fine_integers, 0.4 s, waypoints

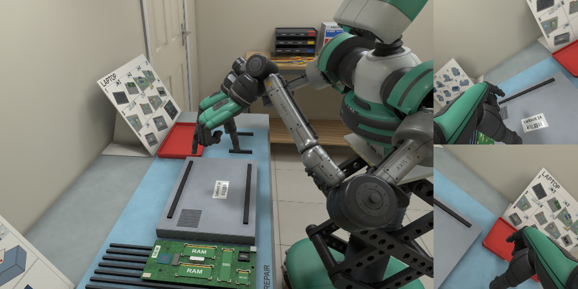R 533 -150 901, 1 0 -100, 97 -23 1, 61, tips 15 -6 124, 15 96 127, 6 44 74, -10 40 66, -21 39 59. L 545 108 970, 0 0 -100, -100 4 0, 62, tips 15 6 125, 15 -99 126, 6 -43 75, -10 -40 66, -21 -39 60. Base. Camera 606 769 1330, -9 -88 -47, -99 11 -2
53348,-14999,90071,24629,19450,78,6102,1526,-614,12446,1517,9596,12655,604,4380,7400,-1008,4012,6608,-2142,3875,5909,54539,10812,96995,21806,-22593,9,6240,1522,644,12456,1525,-9867,12555,634,-4326,7463,-983,-3990,6628,-2109,-3866,6030,0,0,0

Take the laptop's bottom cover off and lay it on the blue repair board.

55199,-12662,89518,24622,19449,107,5459,1522,25,12461,1524,9705,12576,605,4381,7481,-958,4012,6631,-2143,3875,6009,53357,13530,94752,21320,-23047,-3,5446,1520,114,12457,1520,-9234,12550,635,-4328,7422,-983,-4090,6628,-2129,-3872,5991,1,-13,-1
